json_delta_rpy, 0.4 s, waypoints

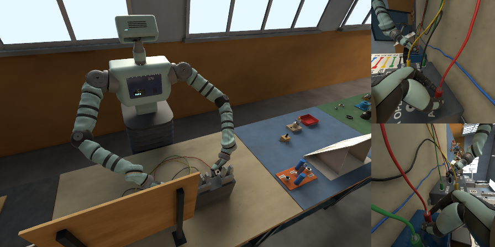R 570 -49 55, 62 4 -78, -2 100 4, 12, tips 14 22 104, 13 56 106, 6 38 55. L 567 257 51, 65 -2 -76, -1 100 -3, 8, tips 13 -25 104, 13 -54 104, 6 -38 53. Base. Camera 957 -119 863, -71 30 -64, 37 93 3

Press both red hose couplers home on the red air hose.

{"right": {"position": {"x": -17.5, "y": -0.6, "z": -1.3}, "rotation": {"roll": 0.0, "pitch": -0.7, "yaw": -0.7}, "grip": 0.16, "thumb": {"thumb_x": -0.8, "thumb_y": -0.1, "thumb_z": 0.0}, "index": {"index_x": 0.0, "index_y": 1.7, "index_z": 0.0}, "middle": {"middle_x": -0.2, "middle_y": -0.9, "middle_z": 7.6}}, "left": {"position": {"x": -15.4, "y": 0.1, "z": -0.4}, "rotation": {"roll": 0.0, "pitch": -0.5, "yaw": -0.2}, "grip": 0.15, "thumb": {"thumb_x": -1.0, "thumb_y": 3.5, "thumb_z": 0.0}, "index": {"index_x": -1.0, "index_y": -2.5, "index_z": 1.2}, "middle": {"middle_x": 0.0, "middle_y": 1.3, "middle_z": 7.2}}, "base": {"forward": 0.2, "left": 0.3, "turn_left": 0.0}}
